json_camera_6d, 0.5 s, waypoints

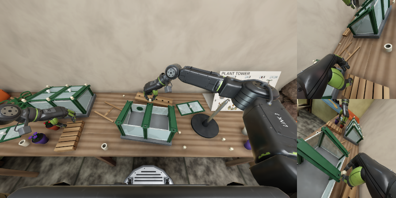R 10 0 608, -1 67 74, -99 -13 10, 4, tips 15 33 124, 16 59 125, 7 45 63, -10 43 56, -22 42 51. L -450 133 559, 0 66 75, -65 57 -50, 29, tips 15 -25 124, 24 -69 126, 6 -69 125, -10 -40 66, -21 -39 60. Base. Head 0 49. Camera 651, 0 -66 -75
{"right": {"position": [0.010, 0.000, 0.608], "rotation": [-0.160, 0.731, -0.664, -0.987, -0.126, 0.099], "gripper": 0.004, "thumb": [0.015, 0.033, 0.124], "index": [0.016, 0.059, 0.125], "middle": [0.007, 0.045, 0.063], "ring": [-0.010, 0.043, 0.056], "little": [-0.022, 0.042, 0.051]}, "left": {"position": [-0.450, 0.133, 0.559], "rotation": [0.757, 0.494, -0.427, -0.653, 0.569, -0.499], "gripper": 0.029, "thumb": [0.015, -0.025, 0.124], "index": [0.024, -0.069, 0.126], "middle": [0.006, -0.069, 0.125], "ring": [-0.010, -0.040, 0.066], "little": [-0.021, -0.039, 0.060]}, "base": [0.000, 0.000, 0.000], "head": [-0.001, 0.851]}

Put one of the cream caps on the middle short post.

{"right": {"position": [0.008, 0.003, 0.611], "rotation": [-0.160, 0.731, -0.663, -0.987, -0.128, 0.096], "gripper": 0.000, "thumb": [0.017, 0.044, 0.121], "index": [0.018, 0.048, 0.121], "middle": [0.007, 0.045, 0.063], "ring": [-0.010, 0.044, 0.056], "little": [-0.021, 0.041, 0.051]}, "left": {"position": [-0.449, 0.133, 0.559], "rotation": [0.757, 0.495, -0.426, -0.653, 0.569, -0.500], "gripper": 0.029, "thumb": [0.015, -0.025, 0.125], "index": [0.024, -0.069, 0.126], "middle": [0.006, -0.069, 0.125], "ring": [-0.010, -0.039, 0.066], "little": [-0.021, -0.039, 0.060]}, "base": [0.000, 0.000, 0.000], "head": [0.000, 0.851]}
